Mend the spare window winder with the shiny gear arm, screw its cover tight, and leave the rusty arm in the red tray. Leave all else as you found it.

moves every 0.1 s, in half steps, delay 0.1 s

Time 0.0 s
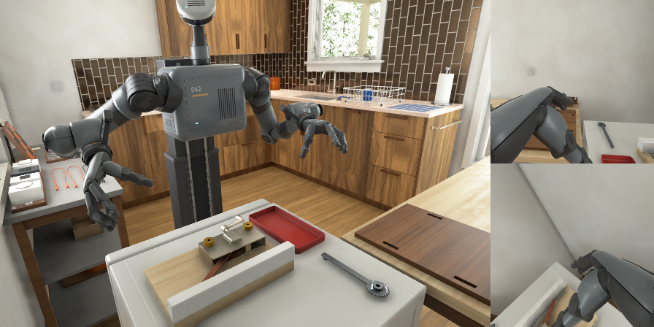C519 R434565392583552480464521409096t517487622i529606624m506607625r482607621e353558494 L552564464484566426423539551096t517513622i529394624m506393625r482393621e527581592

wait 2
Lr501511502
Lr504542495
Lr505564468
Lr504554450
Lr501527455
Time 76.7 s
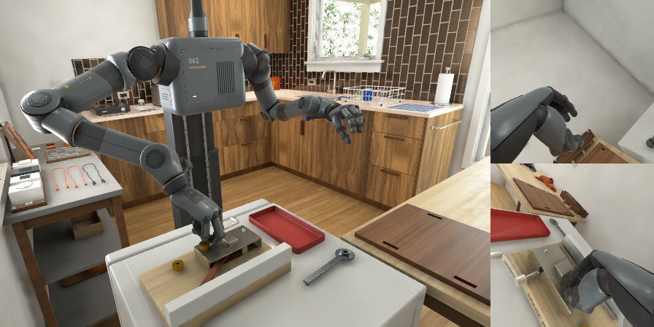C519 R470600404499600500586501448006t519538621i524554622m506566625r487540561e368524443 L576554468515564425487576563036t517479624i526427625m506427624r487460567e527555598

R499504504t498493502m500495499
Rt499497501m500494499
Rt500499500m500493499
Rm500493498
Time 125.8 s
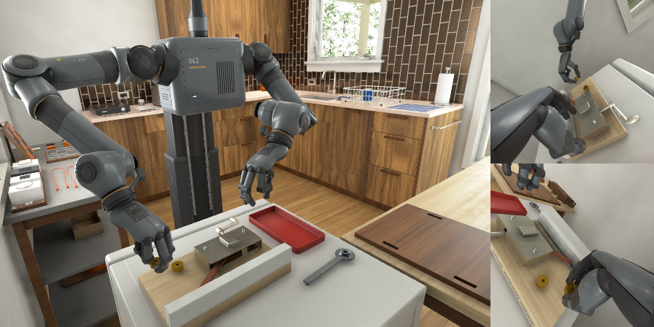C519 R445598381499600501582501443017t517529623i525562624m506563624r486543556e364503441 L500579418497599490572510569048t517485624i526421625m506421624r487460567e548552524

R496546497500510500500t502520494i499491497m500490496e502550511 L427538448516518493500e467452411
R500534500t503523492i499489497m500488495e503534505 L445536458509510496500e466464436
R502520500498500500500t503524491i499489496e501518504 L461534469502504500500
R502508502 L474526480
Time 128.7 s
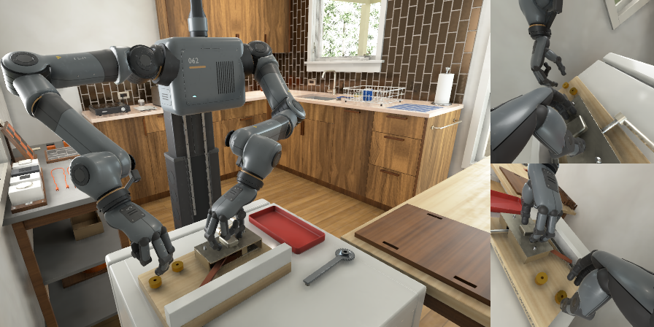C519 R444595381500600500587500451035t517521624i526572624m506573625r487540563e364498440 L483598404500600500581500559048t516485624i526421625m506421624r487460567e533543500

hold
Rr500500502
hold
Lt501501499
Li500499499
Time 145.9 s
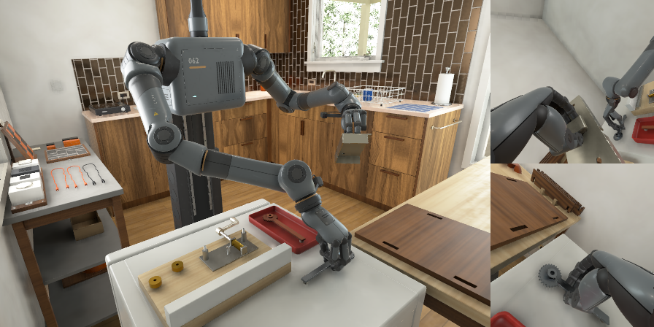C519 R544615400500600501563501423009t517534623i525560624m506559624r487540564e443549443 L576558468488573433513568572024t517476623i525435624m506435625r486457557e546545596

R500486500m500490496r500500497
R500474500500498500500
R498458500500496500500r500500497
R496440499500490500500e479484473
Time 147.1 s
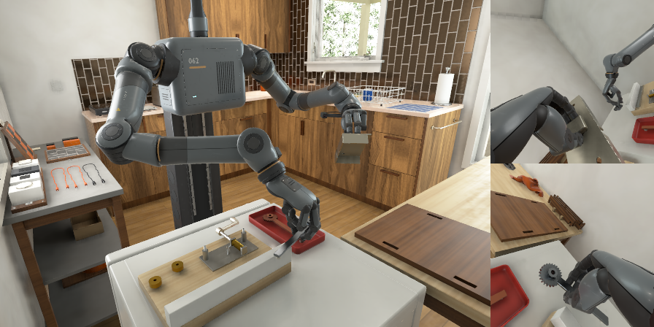C519 R518592397500600500583500444008t517534623i525560624m506558625r486542556e410543433 L576558468488573433513568572024t517476623i525435624m506435625r486457557e546545595

R385500484502484500500
R385502484502486500500
R391502485500486500500
R399510487500484502500
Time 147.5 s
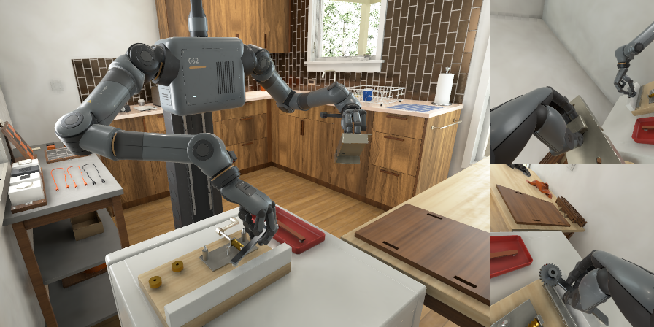C519 R494593394500600500588500453008t517534623i525560624m506558625r486542556e388534434 L576558468488573433513568572024t517476623i525435624m506435625r486457557e546545595

R415516488500484502500
R437522491500486500500
R455524493500488500500
R472520496502492502500
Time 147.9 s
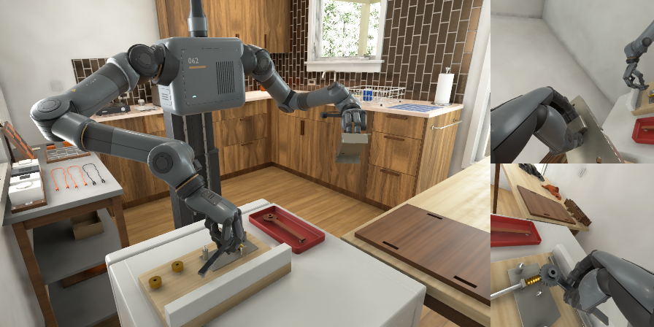C519 R479597392500600500593500463008t517534623i525560624m506558625r486542556e377527436 L576558468488573433513568572024t517476623i525435624m506435625r486457557e546545595

R486514499502494502500
R494506499
hold
hold
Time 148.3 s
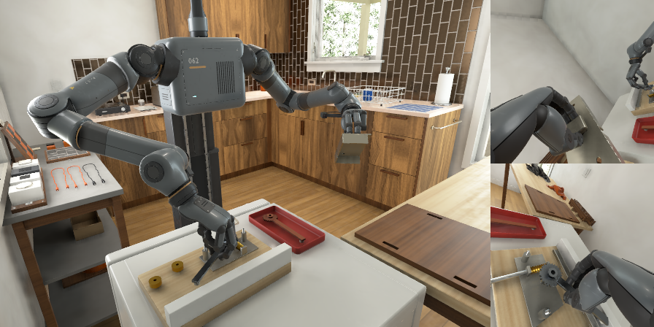C519 R477599392499600501594501466008t517534623i525560624m506558625r486542556e377526436 L576558468488573433513568572024t517476623i525435624m506435625r486457557e546545596

hold
R500504502
R499508504500498500500
R497508504
R498506502
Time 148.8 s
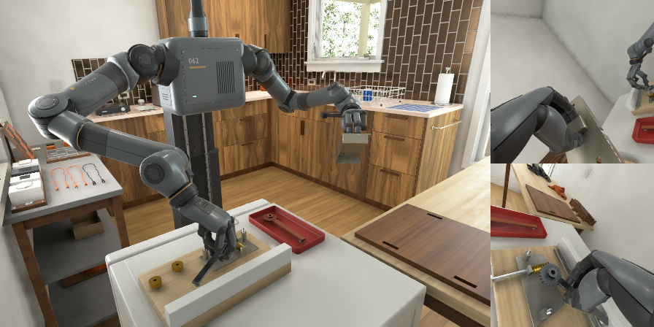C519 R477600392499600501594501467008t517534623i525560624m506558625r486542556e377526436 L576558468488573433513568572024t517476623i525435624m506435625r486457557e546545596

R500506502
R500506500
R500506500
R500506500
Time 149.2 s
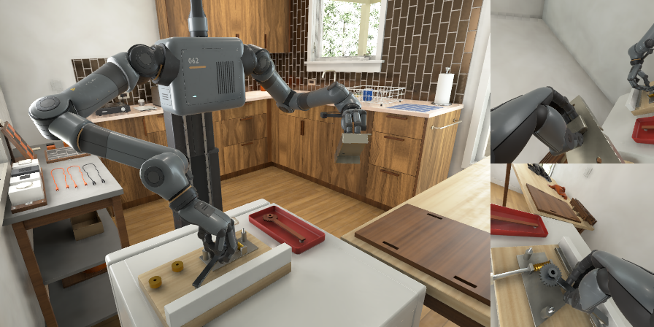C519 R477602392499600501594501467008t517534623i525560624m506558625r486542556e377527437 L576558468488573433513568572024t517476623i525435624m506435625r486457557e546545596

hold
hold
hold
R500500500
hold
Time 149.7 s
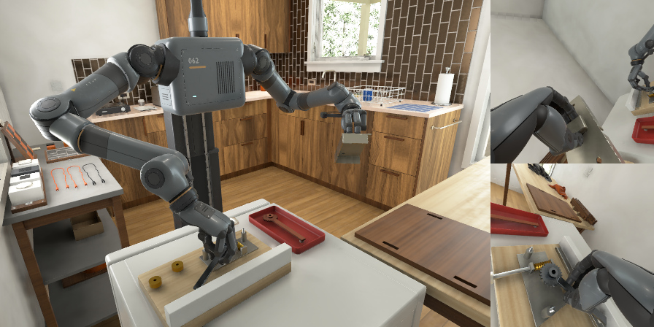C519 R477602392499600501594501467009t517534623i525560624m506559625r486542556e378528437 L576558468488573433513568572024t517476623i525435624m506435625r486457557e546545596

R500500498
hold
R500500498
R500500500
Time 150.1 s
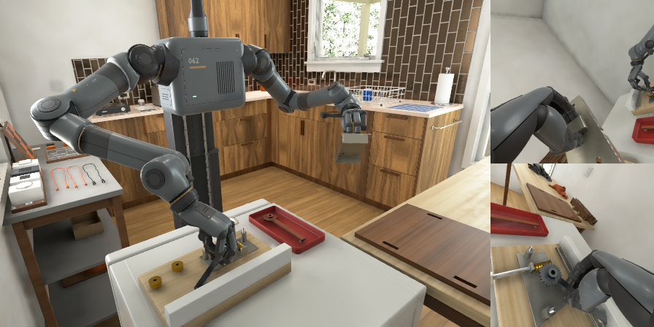C519 R477603392499600501594501467008t517534623i525559624m506559625r486542556e378528437 L576558468488573433513568572024t517476623i525435624m506435625r486457557e546545596

hold
R498498502
hold
R498498500
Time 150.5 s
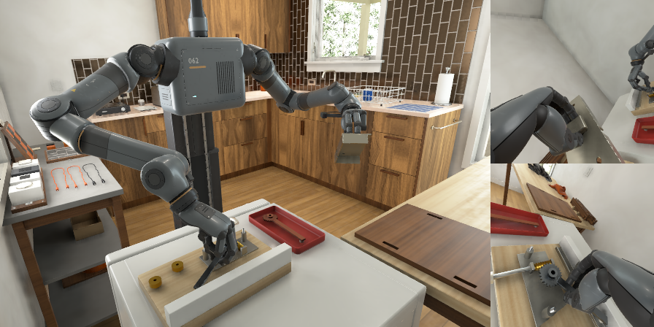C519 R477603392499600501594501467008t517534623i525559624m506559625r486542556e378528437 L576558468488573433513568572024t517476623i525435624m506435625r486457557e546545596

R498500498
hold
hold
R500498498t501518494m500489495
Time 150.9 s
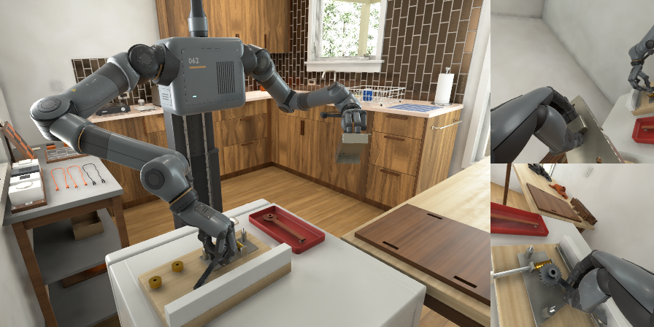C519 R477603392499600501594501467008t517534623i525559624m506559625r486542556e378528437 L576558468488573433513568572024t517476623i525435624m506435625r486457557e546545596

hold
hold
R500504500
R500510500
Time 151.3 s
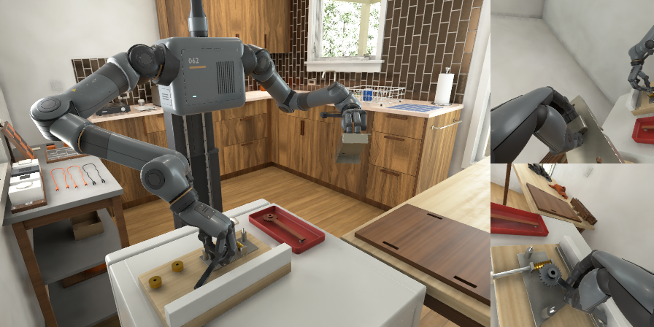C519 R477603392499600501594501467009t516534623i525559624m506558625r486542556e378528437 L576558468488573433513568572024t517476623i525435624m506435625r486457557e546545596

R498516500
R498518500
R500514498498498500500
R500508498
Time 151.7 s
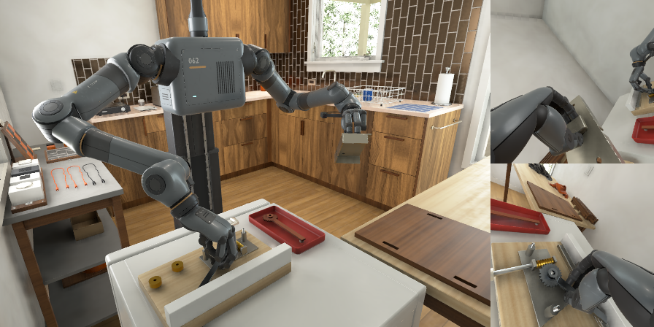C519 R477606392499600501594501467009t516534623i525559624m506558625r486542556e378529437 L576558468488573433513568572024t517476623i525435624m506435625r486457557e546545596

R501504496500496500500
R501502496500494500500
Lt502475492i499511497m500513494
R503502496500496500500
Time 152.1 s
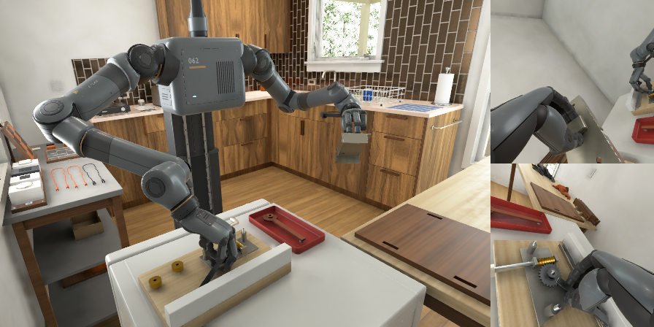C519 R477607392500600500595500470008t516533623i525559624m506558625r486542556e379529437 L576558468488573433513568572024t517476623i525435624m506435625r486457557e546545595

R500502498500500500500
hold
R498502498500504500500
hold
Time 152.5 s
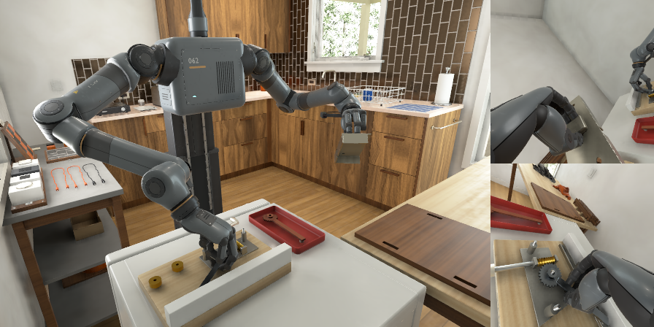C519 R477607392500600500595500470008t516533623i525559624m506557625r486542556e379529437 L576558468488573433513568572024t517476623i525435625m506435624r486457557e546545595

hold
Rt501515495i500494498m500493496 L489502492502502498500
R498502498500498500500t500505499i500498500m500497499 L475504483505506497500
R498502498500496500500t500499500i500501500m500501500 L455508470507510495500
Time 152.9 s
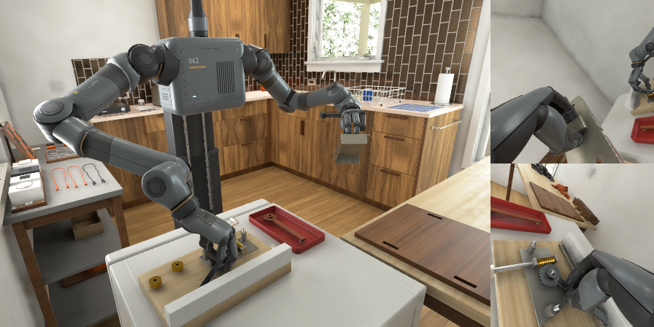C519 R477607392500600500595500470009t516533623i525559624m506558625r486542556e379529437 L573559467488574434515567573024t517476623i525435625m506435624r486457557e548545595

R500500498500496500500t500499500i500501500m500501500 L439514461512514492500
R500492498t500498500i500502500m500502500 L422516451516516491500
R498482500t500498500i500502500m500502500 L411518445517518489500
R498464502t500495500i501506500m500507500r500499502 L406518441517520489500
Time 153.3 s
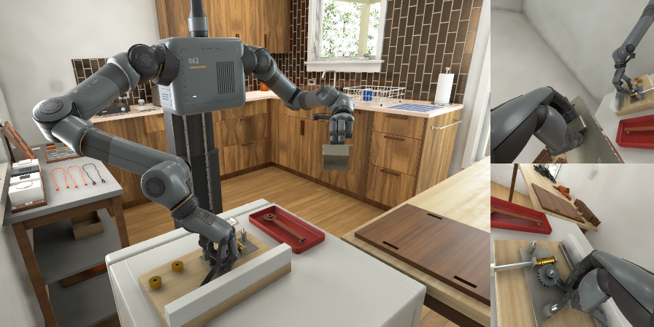C519 R478606392500600500596500471013t516530624i525561625m506559625r486542556e379529436 L560562458486581443526559577024t517476623i525435625m506435624r486457557e553543591

R494452501t500490500i501511500m500512500r500499505 L406518441519520490500
R484448497500504500500i501510500m500512500r500500506 L406518441519520490500
R465454491502510500500i501507500r500499505 L406520441517520489500
R441468481502518500500r500499505 L404520441517522489500
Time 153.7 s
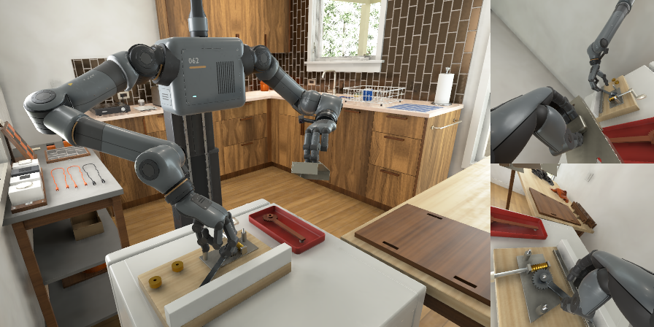C519 R474595391499600500595501468034t516521624i526572624m506572625r487542562e374521436 L537568445485590458544544578024t517476623i525435625m506435624r486457557e561546571

R421482475500524498500r500499504 L404518443517520489500e497526395
R408494472500530498500 L404518443517520489500e490522392
R402502471500532500500r500500502 L404520443517520489500e487514387
R410514471500528500500 L406520441519520490500e483504384
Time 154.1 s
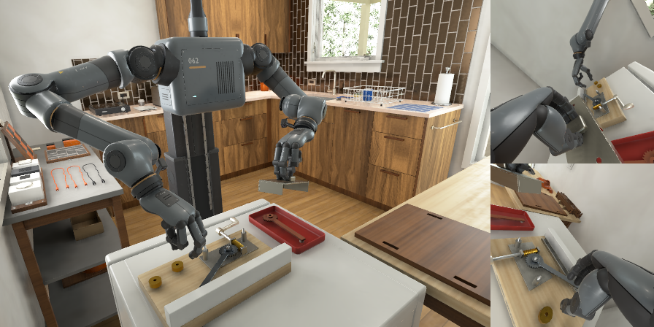C519 R454592385500600500586500448036t516520624i526573624m506573625r487541566e364511443 L516573433488595473559529575024t517476623i525435625m506435624r486457557e559551548

R428524475502522500500 L406520441519520490500
R450530483502516500500 L406520441517520489500
R471532490500508500500 L408520442517520489500
R486530497500504502500 L408520442517520489500
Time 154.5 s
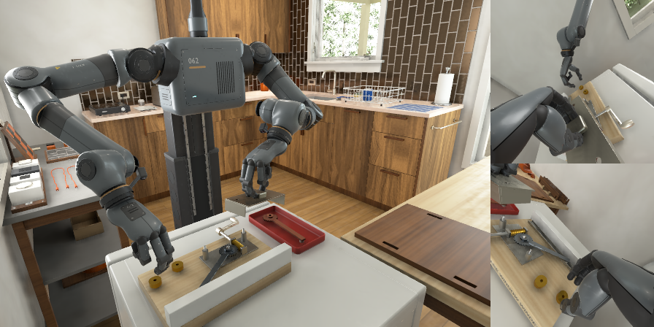C519 R443597381500600501579500438036t516520624i526573624m506573625r487540567e361509446 L499577422493599486570515569024t517476623i525435625m506435624r486457557e555550529

R496522499 L414518443517518489500
L435518448512516492500
L459518453509512496500
L484520460505506497500
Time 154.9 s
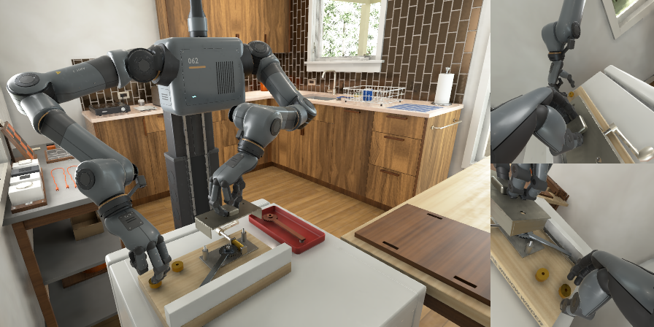C519 R442601381500600501578501438036t516520624i526573624m506573625r487540567e361513446 L482582411499600498580502560024t517476623i525435625m506435624r486457557e543543506

L500522469502502498500
L508524479500502500500
L509524488
L506520493
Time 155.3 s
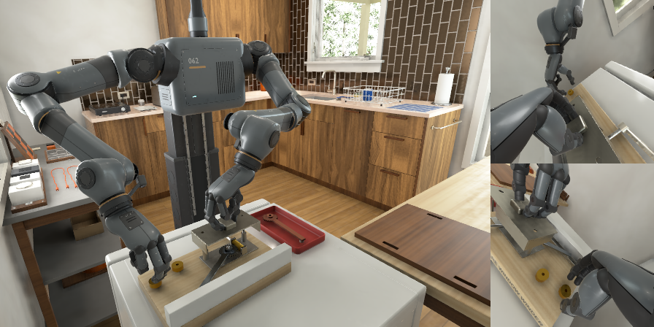C519 R442601381499600501578501438036t516520624i526573624m506573625r487540567e361513446 L482587405500600500581500558024t517476623i525435625m506435624r486457557e537540499

L502514498
hold
hold
hold
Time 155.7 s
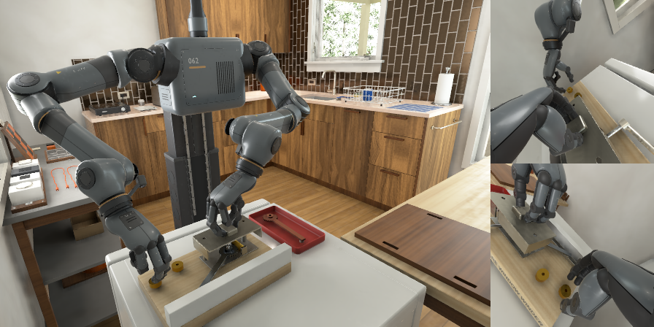C519 R442601381499600501578501438036t516520624i526573624m506573625r487540567e361513446 L482590404500600500581500558024t517476623i525435625m506435624r486457557e536540499

hold
R502506500 L500502500
R504512499 L500506502
R504520499 L500512502
R502524500 L500516500
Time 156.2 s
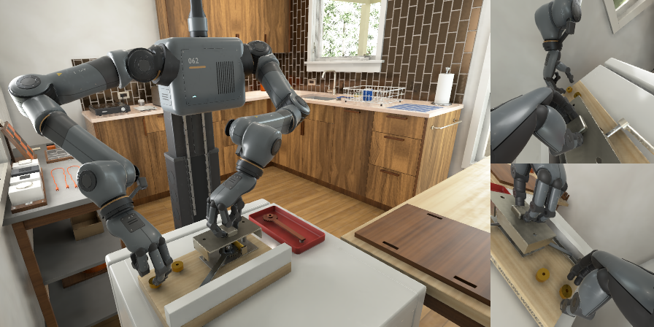C519 R443604381499600501578501438036t516520624i526573624m506573625r487540567e362516446 L483591404500600500581500558024t517476623i525435625m506435624r486457557e536541499

R502520502 L500520500
R500512500 L500520502
R500506500 L500520502
L500518500
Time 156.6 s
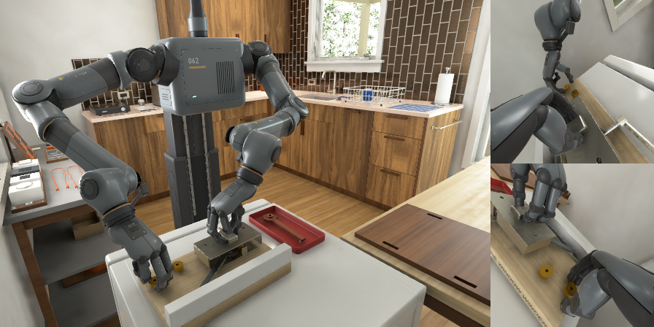C519 R443607381499600501578501438036t516520624i526573624m506573625r487540567e363518446 L482596404500600500581500558024t517476623i525435625m506435624r486457557e534542499

L500512500
L500508500
hold
hold
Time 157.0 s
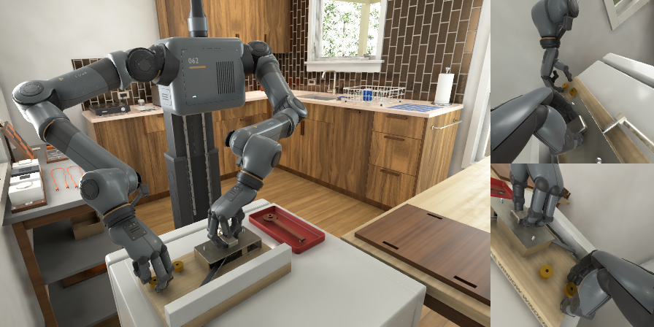C519 R443607381499600501578501438036t516520624i526573624m506573625r487540567e363518446 L482598404500600500581500558024t517476623i525435625m506435624r486457557e534542499

Rt500504500i500498500m500497500 Lt501481495i499508498m500510496
Rt500509500i499492500m500491500 L502498500t500493499i500503500m500503499
Rt500506500i499490500m500495500 Lt500501500i500499500m500499500
Rt500505500i500495500m500494500 L500498500t500501500i500499500m500499500
Rt500504500i500496500m500495500 Lt500501500i500498500m500498500
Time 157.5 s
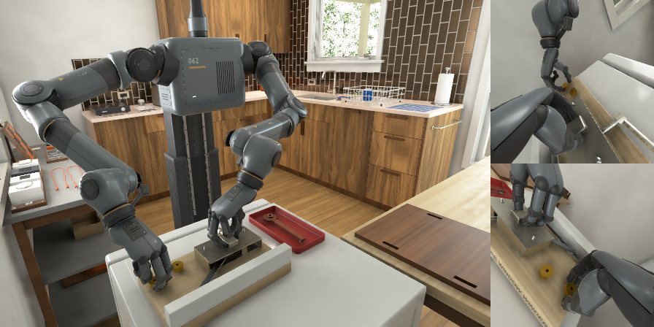C519 R443607381499600501578501438023t516527624i525565625m506567625r487540567e363518446 L483597404500600500581500558027t517477624i525434625m506434625r486457557e534542499

Rt501500500i500499500m500499500 Lt500502500i500498500m500498500
Rt502519494i499490497m500491496r500500499 Lt500505500i501494500m500493500r500501501
Rt505537483i498481493m500483491r500500497 Lt500510500i501489500m500489500r500501505
Rt505541479i498479491m500480489 Lt500507500m500490500r500503507
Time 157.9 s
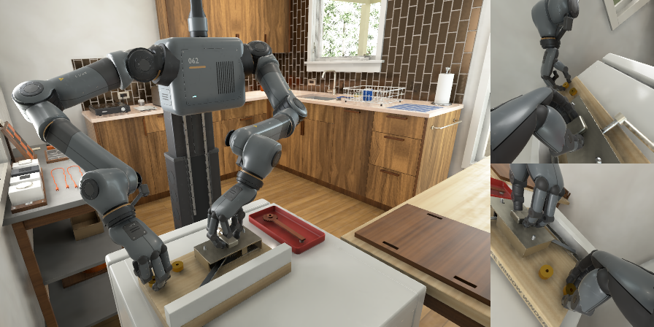C519 R443607381499600501578501438019t517528624i525563625m506565625r487541567e363518446 L482597404500600500581500558032t517479624i526431625m506431625r486457557e534542499

Rt504533485i499483493m500483492r500500497 Lt500504500r500502507
R500494500t503526490i499485495m500485494r500500497 Lr500501505
R500488500498496500500t503523492i499487496m500486495r500500497 Lr500500503
R500474502498488500500t502520493i499489497m500489496r500500497 L500494502t500499500r500500502
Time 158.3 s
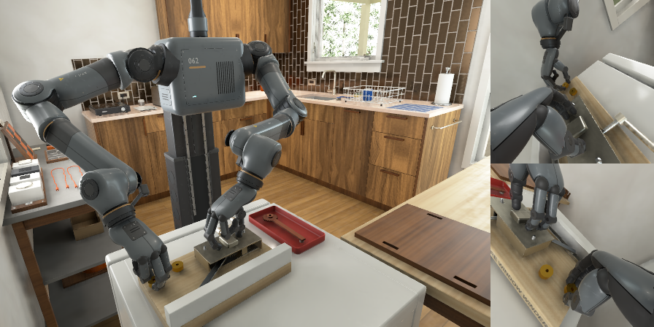C519 R443607381499600501578501438016t517531623i525562624m506564624r487541563e363518446 L482597404500600500581500558049t517486624i526421625m506421625r487460565e534542499

R502458502500478500500t502516495i499491497m500490496r500500497 L502486502
R504450503500464500500t501514496i499492498m500492497 L504478503
R505448503500452502500t501511497i499493498m500493497r500501497 L507472504498498500500
R511458506499442504500t501513496m500492497 L516468510496494501500
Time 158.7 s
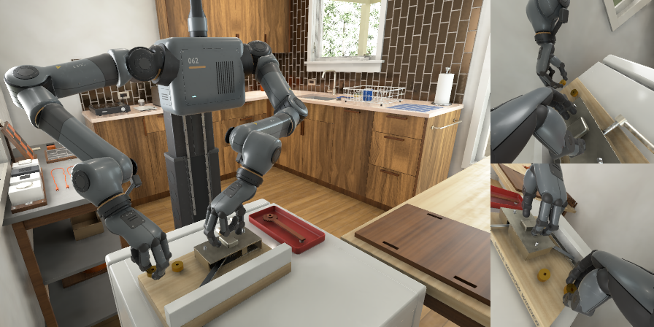C519 R443598381500600500590500456017t516530623i525562625m506565625r487541559e364503441 L483594404500600500581500558048t517485624i526421625m506421625r487460566e536542500

R519472514500434502500t502515496 L525466519493492503500
R528480522500424500500t502518494i499491497m500491496r500501499 L537466528491488504500
R535488528502410502500t502520494i499490497m500489496 L555466540486482507500
R542496533502396502500t502521493m500489495r500501499 L574466554482476508500
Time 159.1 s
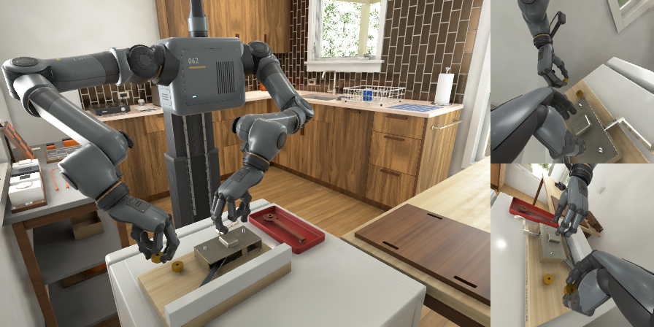C519 R448592385500600500600500507017t516530623i525562624m506564624r487542557e369508437 L489586409498600493576506564048t517485624i526421625m506421625r487460566e545546510

R546502534500390502500t503523492i499488496m500487495 L589466564478472508500
R546504536500390502500 L592466566478470510500
R546502536500390502500m500488495e595538457 L592468568478470510500
R544502536500388502500t503522493e600526460 L592468568476470509500
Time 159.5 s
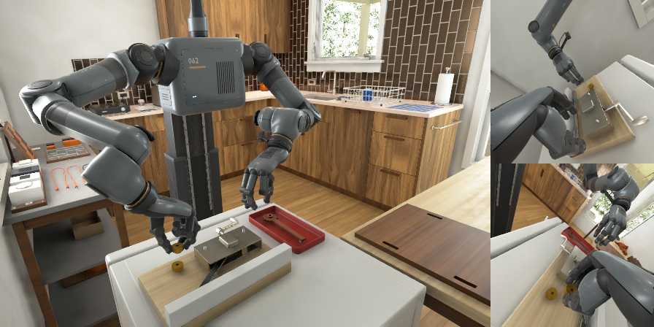C519 R458592392501600500564500577016t516530623i525562624m506564625r486543556e386520428 L508579421494597476560522577048t517485624i526421625m506421625r487460566e555553537

R542504533499388504500t502521493i499490496e601520466 L592468568476470509500
R539506531499392504500t502520494i499490497m500489496e593516477 L590468568476470509500
R532506525499402504500t502518494i499491497m500490496e579510484 L592468566478470510500
R521508519498418502500t502518495e560496486 L590468566478470510500
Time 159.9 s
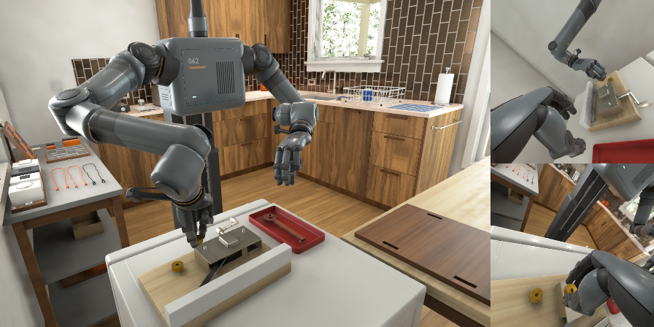C519 R465592397501600501498499600017t516530623i525561624m506564624r486543556e401523423 L525572433495591460543538582048t517485624i526421625m506421625r487460566e556554558

R512508511498438502500t502517495i499492497m500491496e542482486 L590470566476468507500
R503506505500460502500e527480489 L590470566476468507500
R500504500500480500500t502517495i499492498m500491497 L590468566476470509500
Rt502512497i500495499m500493498 L590468566476470509500e448490581
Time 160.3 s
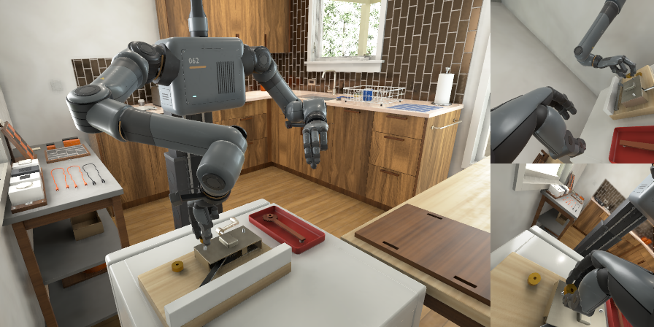C519 R468594400500600501452499588017t516529623i525562624m506564624r486543556e411520420 L545565447500583444521555581048t517485624i526421625m506421625r487460566e549552581

Rt502514496i500494498 L590470566476468509500
Rt501513497 L589472564478468508500
Rt501512497i500494498m500493497 L580474558480472508500
L567478549482478507500
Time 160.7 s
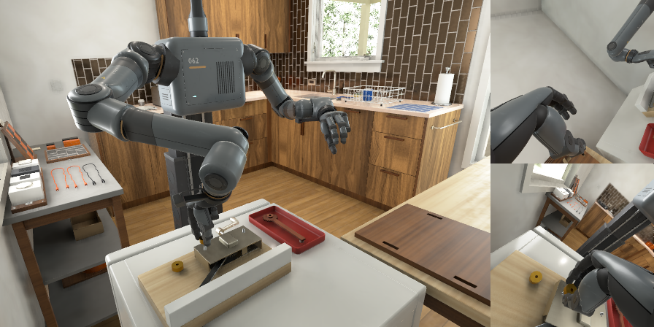C519 R468594400500600501450500586017t517529623i525562624m506564625r486543556e411520420 L564557460508572431499569572048t517485624i526421625m506421625r487460566e539550596

L550486535487482505500
L530492521491488502500
L514496509
hold
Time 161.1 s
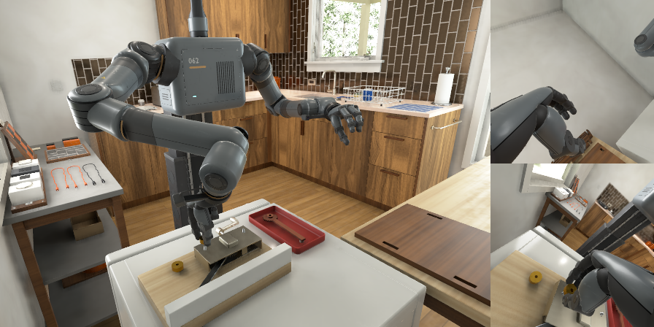C519 R468594400500600501450500587017t516529624i525562624m506564625r486543556e411520420 L575553468514565425488576564048t517485624i526421625m506421625r487460566e533549601

L502500500
hold
R500500502
R498504502
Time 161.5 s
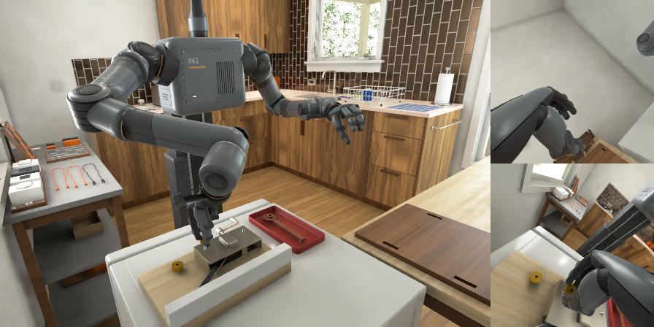C519 R468594400500600501450500587017t516529624i525562624m506564625r486543556e411520420 L576553468515565425488576563048t517485624i526421625m506421625r487460566e533549601

R496508501
R496512501
R498514500
R500512500
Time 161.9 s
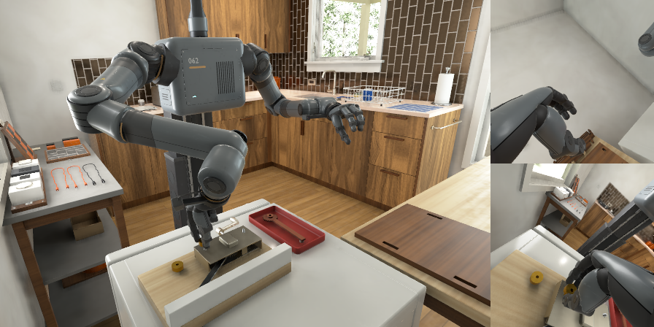C519 R467596400500600501450499587017t516529624i525562624m506564625r486543556e411521420 L576553468515565425488576563048t517485624i526421625m506421625r487460566e533549601

R500508500
R500504500
R500502502t501516496i500494499
Rt502518495i500493498m500492497
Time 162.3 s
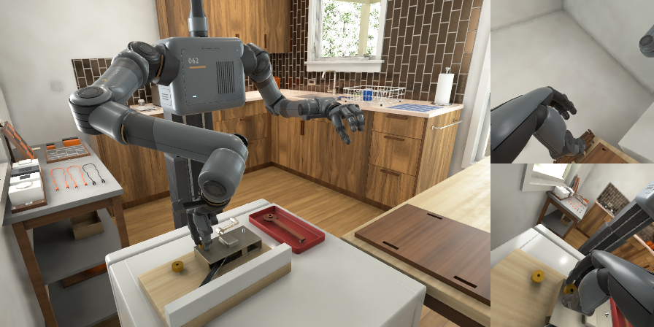C519 R468597400500600501450500587017t516528624i525561624m506563624r486543556e411521421 L576553468515565425488576563048t517485624i526421625m506421625r487460566e533549601

Rt502520494i499492498m500491497
R500502502500510500500t502517495i500493498m500492497
R500502500500550500500t501516495i500494498m500493497 L500500500
R500502500502590500500t501515496i500495498m500494498e456500507
R498500500502608498500t501513497
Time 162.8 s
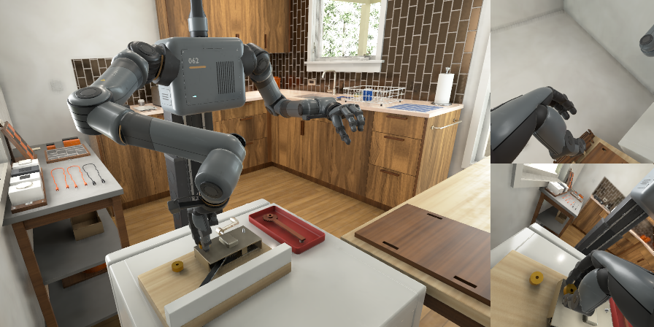C519 R468597400500600500464500593017t516529624i525561624m506563624r486543556e409522421 L576553468515565425488576563048t517485624i526421625m506421625r487460566e533549601

R498500498500612498500t502515496
R498500498500614498500t502517495i500493498m500491497e411486524
R498500498500614498500
R499498496501612496500m500490496
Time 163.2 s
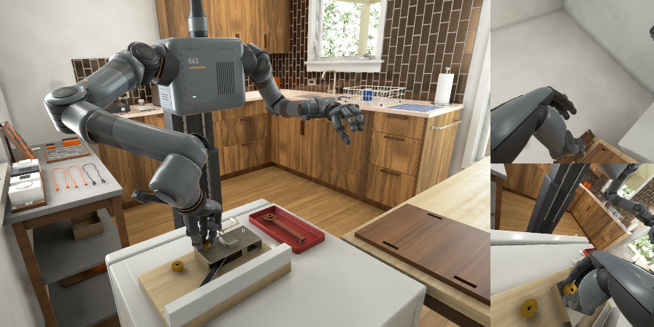C519 R467598401499600500551500586017t516530623i525562624m506565625r486543556e389519426 L576553468515565425488576563048t517485624i526421625m506421625r487460566e533549601

R497498495501610496500t502515495e417462534
R497498495500598498500
R497498495500584498500
R498498498501578496500t502516495i499491497
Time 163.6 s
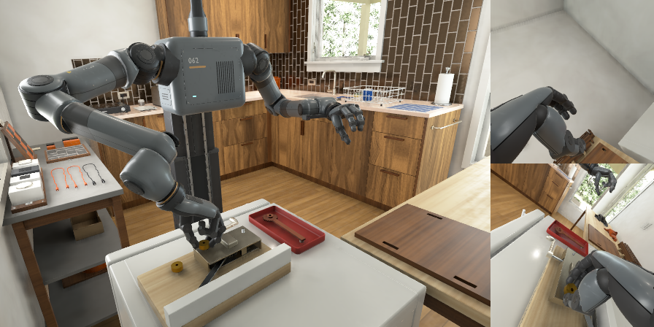C519 R467598400499600501596501527017t516530623i525563625m506565625r486543556e375512432 L576553468515565425488576563048t517485624i526421625m506421625r487460566e533549601

R500496500501574496500t502518494i499489496m500488495e464492527
R501496504500570498500t502520494e463532539
R503498505500570498500e465580558
R501496504500582498500t503521493i499489497m500487495e477610573
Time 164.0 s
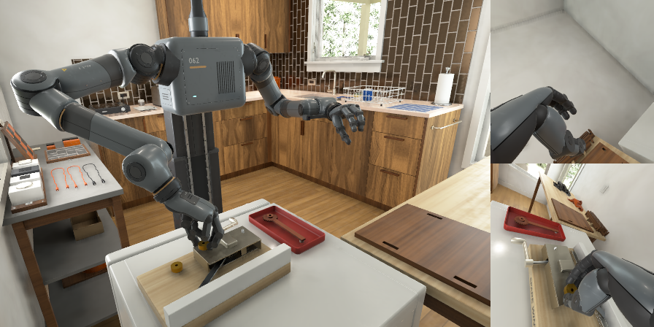C519 R468598400499600501597501474017t515530623i525562624m506565625r486543556e368518440 L576553468515565425488576564048t517485624i526421625m506421625r487460566e533549601

R499496504500596498500t504521493i499490497
R498498502500606498500t504519494i499490497m500487495
R498498500500612500500t504517495i499491497m500489496
R498498500500614500500t503515495i499492497m500490496e573604542
